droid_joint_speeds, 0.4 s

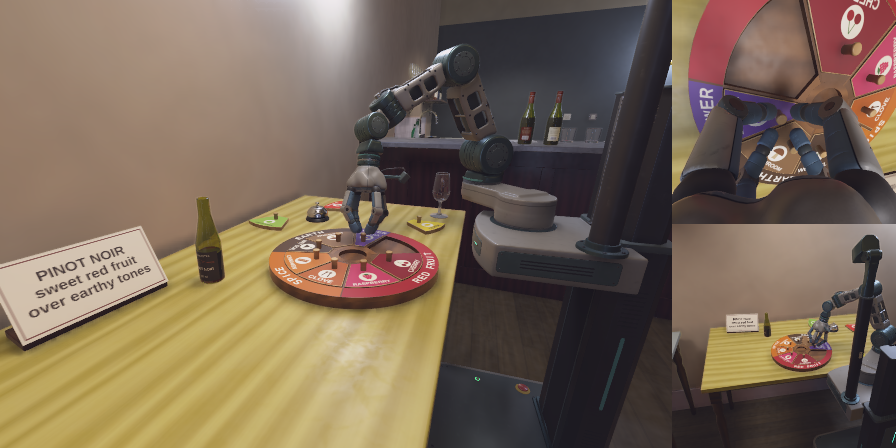R joints 53 -82 21 110 -21 39 -1, 459 146 67, -2 31 -95, 72 67 20, 31, tips 0 -26 157, 24 0 158, 0 24 157, -25 0 157. Torso joints 578. Base. Camera 273 949 342, 30 -90 -31, -95 -31 0

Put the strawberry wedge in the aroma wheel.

[0.13, 0.33, -0.09, -0.17, -0.08, 0.41, -0.31, 0.79, 0.000, 0.003, 0.003, 0.000, 0.000, 0.000, 0.000, -0.003, 0.000, 0.000, 0.000, 0.000, 0.000, 0.000, 0.000, 0.000]
